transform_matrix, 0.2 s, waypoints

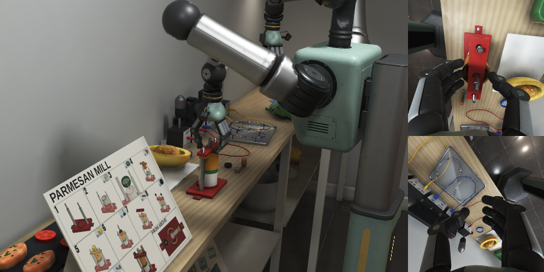R 456 -499 320, 0 1 -100, -90 44 0, 24, tips 0 -22 144, 23 20 146, 0 20 146, -23 19 146. L 407 79 152, 0 1 -100, 99 15 0, 45, tips 0 32 145, 23 -30 146, 0 -30 147, -23 -30 147. Base. Camera -340 1520 697, 45 -84 -30, -87 -48 5
right matrix: -0.440 -0.898 0.005 0.456 -0.898 0.440 0.005 -0.499 -0.007 -0.002 -1.000 0.320; gripper: 0.024; thumb: 0.000 -0.022 0.144; index: 0.023 0.020 0.146; middle: 0.000 0.020 0.146; ring: -0.023 0.019 0.146
left matrix: -0.151 0.989 0.000 0.407 0.989 0.151 0.008 0.079 0.008 0.001 -1.000 0.152; gripper: 0.045; thumb: 0.000 0.032 0.145; index: 0.023 -0.030 0.146; middle: 0.000 -0.030 0.147; ring: -0.023 -0.030 0.147
base: 0.000 0.000 0.000

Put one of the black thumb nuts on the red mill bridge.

right matrix: -0.431 -0.902 0.002 0.456 -0.902 0.431 0.004 -0.499 -0.005 0.001 -1.000 0.320; thumb: 0.000 -0.021 0.144; index: 0.023 0.019 0.146; middle: 0.000 0.020 0.147
left matrix: -0.151 0.989 -0.004 0.407 0.988 0.151 0.012 0.079 0.012 -0.002 -1.000 0.168; gripper: 0.036; thumb: 0.000 0.024 0.143; index: 0.023 -0.026 0.146; middle: 0.000 -0.026 0.146; ring: -0.023 -0.026 0.146
base: -0.001 0.000 0.000
